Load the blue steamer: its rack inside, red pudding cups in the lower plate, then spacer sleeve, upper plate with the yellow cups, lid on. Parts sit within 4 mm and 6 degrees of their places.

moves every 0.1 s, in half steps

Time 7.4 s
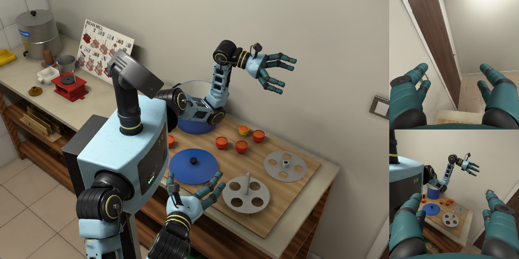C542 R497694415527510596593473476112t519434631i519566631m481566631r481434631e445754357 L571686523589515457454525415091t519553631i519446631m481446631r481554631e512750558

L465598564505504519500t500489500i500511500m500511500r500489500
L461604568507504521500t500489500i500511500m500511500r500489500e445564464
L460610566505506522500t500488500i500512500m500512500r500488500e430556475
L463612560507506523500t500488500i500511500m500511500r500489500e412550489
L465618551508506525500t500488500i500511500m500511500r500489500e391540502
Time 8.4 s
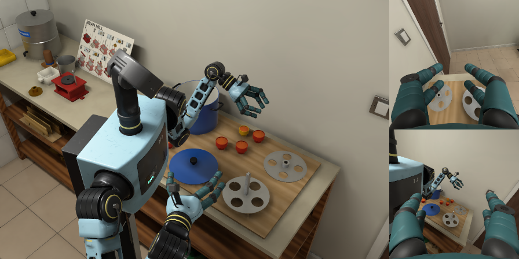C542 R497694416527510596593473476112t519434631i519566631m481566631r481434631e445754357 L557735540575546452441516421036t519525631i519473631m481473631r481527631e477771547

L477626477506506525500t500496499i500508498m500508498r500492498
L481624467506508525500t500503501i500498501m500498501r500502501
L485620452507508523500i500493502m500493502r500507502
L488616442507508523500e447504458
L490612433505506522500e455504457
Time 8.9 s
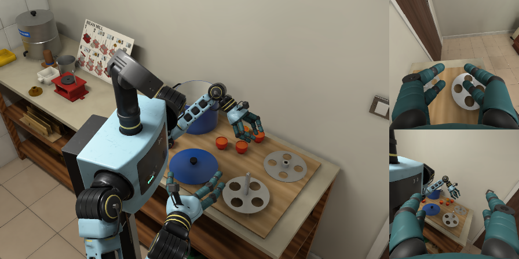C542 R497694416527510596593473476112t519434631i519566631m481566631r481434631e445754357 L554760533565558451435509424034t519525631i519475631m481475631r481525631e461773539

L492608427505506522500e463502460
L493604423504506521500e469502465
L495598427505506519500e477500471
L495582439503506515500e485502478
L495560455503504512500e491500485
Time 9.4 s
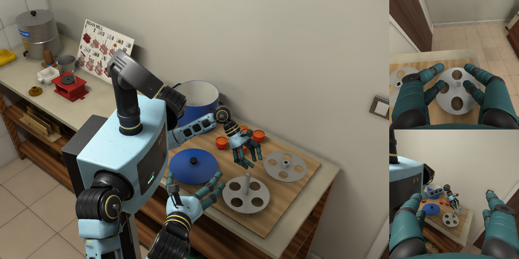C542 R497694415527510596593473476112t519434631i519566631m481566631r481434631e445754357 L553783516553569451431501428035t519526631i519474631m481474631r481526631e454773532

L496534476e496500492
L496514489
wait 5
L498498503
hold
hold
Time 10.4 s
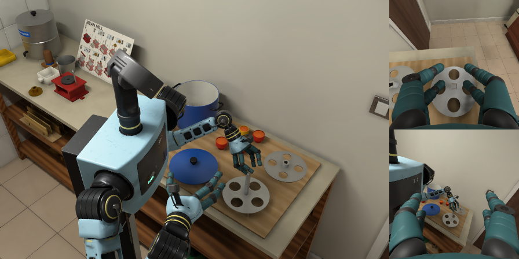C542 R497694415527510596593473476112t519434631i519566631m481566631r481434631e445754357 L553786514551571451431500428035t519526631i519474631m481474631r481526631e454773531

L498500503
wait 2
L497516500
L497532500
L497550500
L497556500e487498487
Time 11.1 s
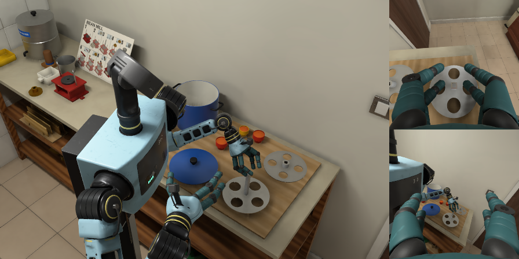C542 R497694415527510596593473476112t519434631i519566631m481566631r481434631e445754357 L553790514551571451431500428035t519526631i519474631m481474631r481526631e452773530

L497558500e488500486
L497550500e493500487
L499534502e496498492
hold
hold
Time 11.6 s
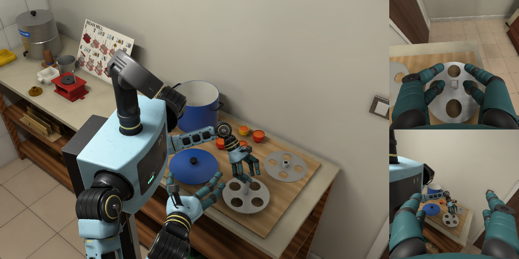C542 R497694415527510596593473476112t519434631i519566631m481566631r481434631e445754357 L553800514551571451431500428035t519526631i519474631m481474631r481526631e450772528

hold
hold
Lm500509501r500491501
Lm500518495r500482495
Lm500518495r500482495
Lm500517494r500483494
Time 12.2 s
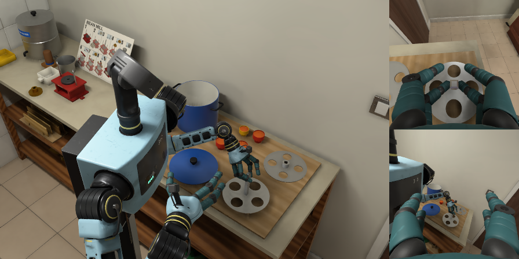C542 R497694415527510596593473476112t519434631i519566631m481566631r481434631e445754357 L553800514551571451431500428035t519526631i519474631m481487629r481514629e450772528

Lm500516492r500484492
Lm500516492r500484492
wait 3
L496478502
L497458508
L494436531502492504500e513502518
L491424559503484510500e520504526
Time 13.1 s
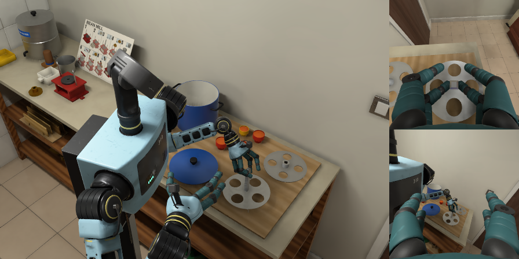C542 R497694415527510596593473476112t519434631i519566631m481566631r481434631e445754357 L552793517551572452432500427035t519526631i519474631m481488629r481513629e451772529

L487424590505474517500e525502533
L485430608506466518500e529500541
L485436621506462518500e529496546
L484440626506460518500e531496551
L483440627508458516500e532490556
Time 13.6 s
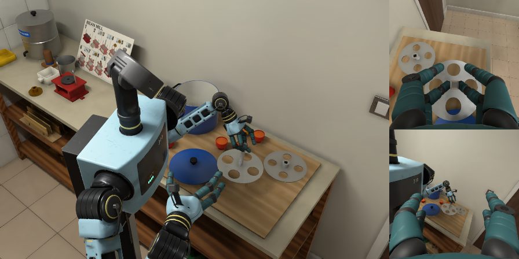C542 R497694416527510596593473476112t519434631i519566631m481566631r481434631e445754357 L550779540551579468452495412035t519526631i519474631m481488629r481513629e456772537

L482440629506458515500e516474576
L477440628507456513500e498456593
L473438627507456511500e483444599
L467438625508456509500e480444583
L464438622507456508500e477444571
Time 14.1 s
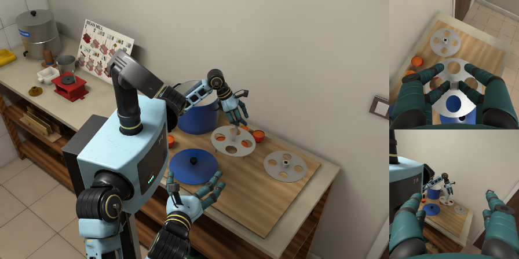C542 R497693416527510596593473476112t519434631i519566631m481566631r481434631e445755357 L545767567551585487482496402035t519526631i519474631m481488629r481513629e456764555

L459438618508456506500e477446558
L455440618508454503500e470444550
L453438616509454502500e471446543
L451440617508454499500e478454534
L448442617508454499500e487466526
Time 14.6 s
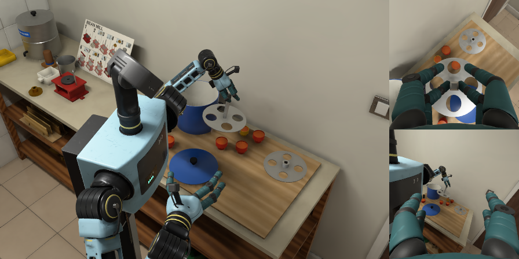C542 R497694416527510596593473476112t519434631i519566631m481566631r481434631e445754357 L536755592550586508514501401035t519526631i519474631m481488629r481513629e451753565

L445448617508454496500e492478517
L439456618509452495500e491486508
L433466616511452493500
L426478615510452490500
L419486614510454487500
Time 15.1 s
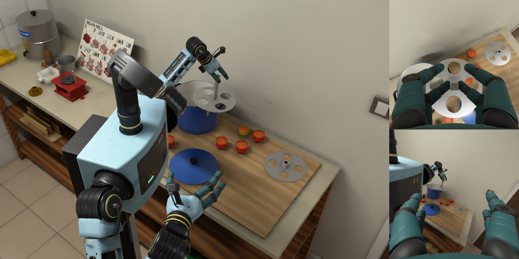C542 R497694416527510596593473476112t519434631i519566631m481566631r481434631e445754357 L525747615549583527543504410035t519526631i519474631m481488629r481513629e449750567

L415496614510454487500
L413502612510454485500e487512482
L413508610511456483500e491516480
L418512603511458483500e497518482
L431514586510464485500
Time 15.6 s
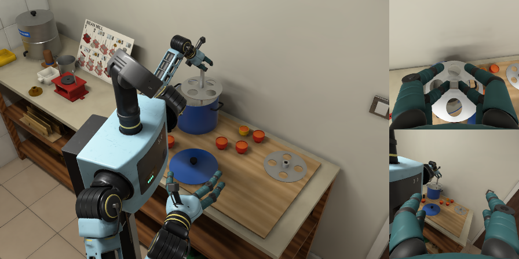C542 R497693416527510596593473476112t519434631i519566631m481566631r481434631e445754357 L506748641546574549572501430035t519526631i519474631m481488629r481513629e446752564

L449512564507474488500
L467506538506484492500
hold
hold
hold
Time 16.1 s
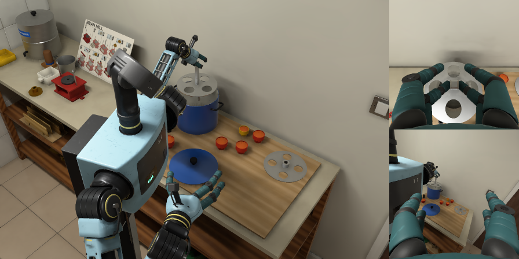C542 R497693416527510596593473476112t519434631i519566631m481566631r481434631e445754357 L501749648545571555578500437035t519526631i519474631m481488629r481513629e446753562

hold
hold
hold
L498498496
L499498494
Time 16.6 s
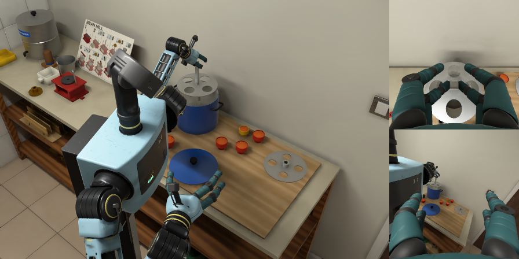C542 R497693416527510596593473476112t519434631i519566631m481566631r481434631e445754357 L501749648544570555578500437035t519526631i519474631m481488629r481513629e446753562

hold
hold
hold
hold
L497516498
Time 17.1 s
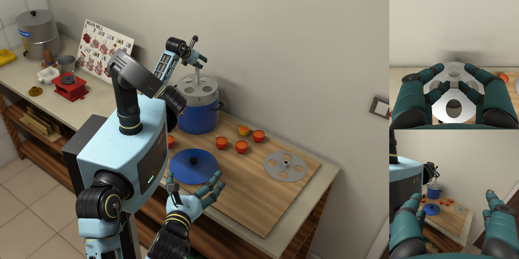C542 R497693416527510596593473476112t519434631i519566631m481566631r481434631e445754357 L501749648544570555578500437035t519526631i519474631m481488629r481513629e446753562

L497536498
L498558496
L498572496
L498586496e504532463
L495598496499498502500e507534459
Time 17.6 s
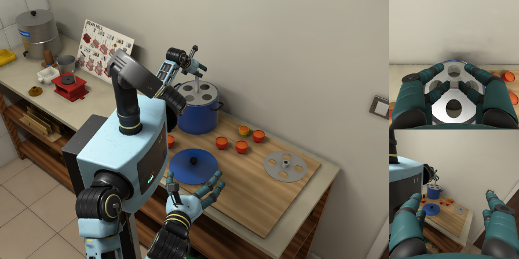C542 R497693416527510596593473476112t519434631i519566631m481566631r481434631e445754357 L501764648544570555578500437035t519526631i519474631m481488629r481513629e445758557

L498608496e509534456
L498616496e508532458
L498618496e511530460
L497616498e513528464
L497602498
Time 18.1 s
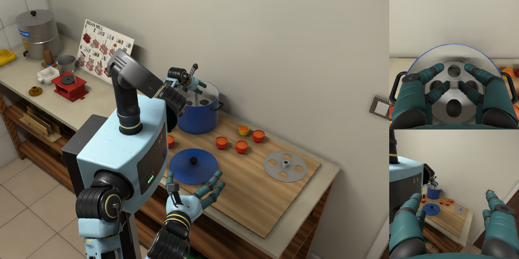C542 R497693416527510596593473476112t519434631i519566631m481566631r481434631e445754357 L501788647544571555578500438035t519526631i519474631m481488629r481513629e448764549

L498584496
L498558496
L497538498
L498518499
L498506499
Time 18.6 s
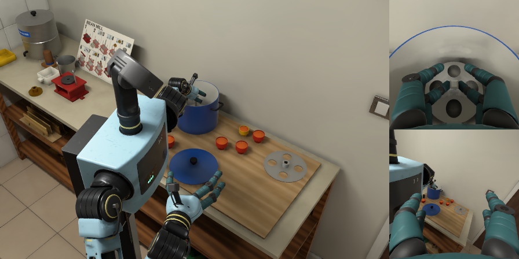C542 R497693416527510596593473476112t519434631i519566631m481566631r481434631e445754357 L501799647544571555578500438035t519526631i519474631m481488629r481512629e449767546

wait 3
Lm500508497r500492497
Lm500499500r500500501
L498498499t500502500i500498500m500498500r500502500
L498496499t500505500i500495500m500496500r500504500
L500482500t500511500i500489500m500483501r500517500
L500464500t500511500i500489500m500477501r500523501
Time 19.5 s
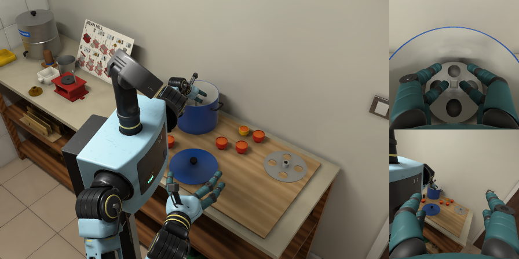C542 R497694416527510596593473476112t519434631i519566631m481566631r481434631e445754357 L501798647543571555578500438049t519533631i519468631m481478630r481522630e449766546

L498434499m500481502e493492509
L502414491499500502500t500503500r500511501e490488515
L515416471489500507500m500495501r500505501e495484522
L531434445476500514500e498482529
L544462425467500519500e507484533
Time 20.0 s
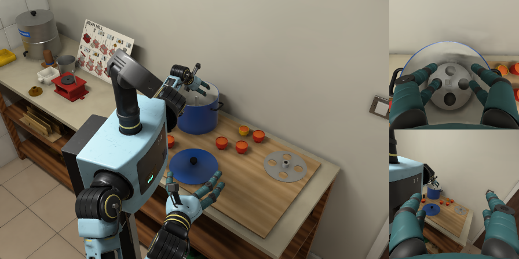C542 R497693416527510596593473476112t519434631i519566631m481566631r481434631e445754357 L503784643541575552578500438060t519538631i519462631m481463631r481537631e448764549

L549482416461500523500e515486535
L551494413459500523500
L550496412459500523500e518476545
L551498410459500523500e509464553
L548498411457500525500e504452562
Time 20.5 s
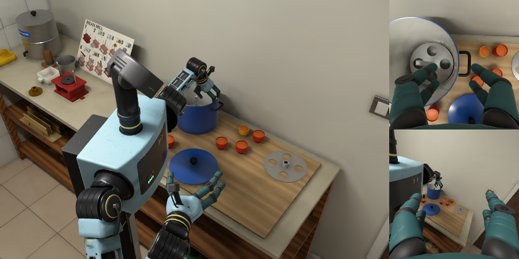C542 R497694416527510596593473476112t519434631i519566631m481566631r481434631e445754357 L515782623526593526579495439060t519538631i519462631m481463631r481538631e450760557

L548504411457500525500e507446565
L548512411457500525500e516444564
L549534413460500524500e526456551
L546560417461500523500
L538588430467500519500
